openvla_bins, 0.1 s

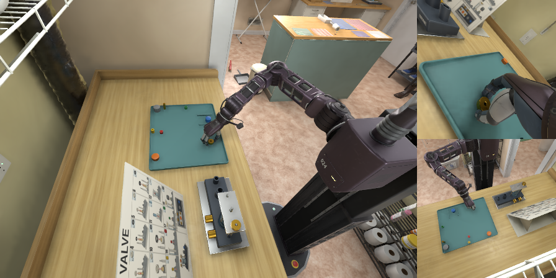R 12 12 922, -8 64 76, -89 30 -35, 31, tips 13 18 104, 20 62 105, 5 63 105, -8 33 55, -18 33 50. Base. Camera 723, 9 -65 -76

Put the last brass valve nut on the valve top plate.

128 128 128 128 128 128 91 128 133 128 128 122 128 128 124 128 128 128 128 128 128 128 128 128 128
